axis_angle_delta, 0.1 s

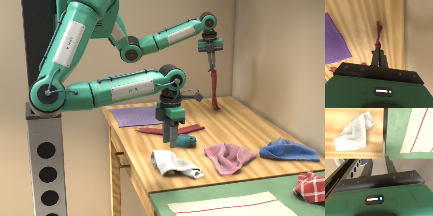R 253 -398 297, -2 1 -100, 18 -98 -1, 38. L 654 285 380, 16 7 -98, 91 -39 12, 3. Base. Camera -136 -1748 846, 25 92 -30, 97 -26 0

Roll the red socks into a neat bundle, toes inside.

right position: 0.0 0.0 0.0
left position: -0.2 -3.6 0.2; rotation: -0.10 -0.01 0.99 4.5; gripper: 0.3
base: 0.0 0.0 0.0
